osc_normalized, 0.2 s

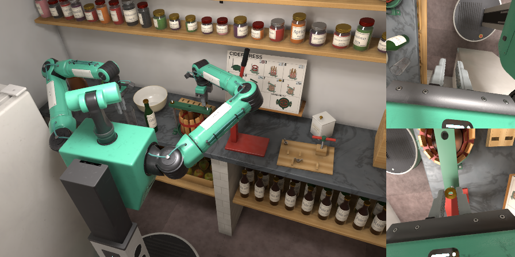R 616 -200 256, 0 0 -100, 100 -5 0, 23. L 318 101 400, 0 -2 -100, -99 14 0, 21. Base. Camera -681 -702 1341, 67 31 -67, 32 -94 -11

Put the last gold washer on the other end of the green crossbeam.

[0.008, -0.002, -0.010, 0.000, 0.000, 0.000, 0.98, 0.000, 0.000, 0.000, 0.000, 0.000, 0.000, 0.62, 0.000, 0.000, 0.000]
